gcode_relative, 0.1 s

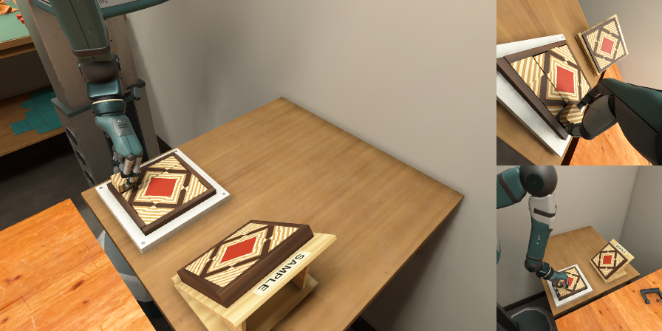R 345 -176 63, -11 -31 -94, 99 -9 -9, 21, tips 15 21 124, 15 70 126, 6 45 65. Base. Camera 913 -381 575, -51 54 -67, 73 68 0

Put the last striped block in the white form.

G91 G1 X0.6 Y-0.2 Z0.3 A-0.3 B-0.3 C0.1 S5.5
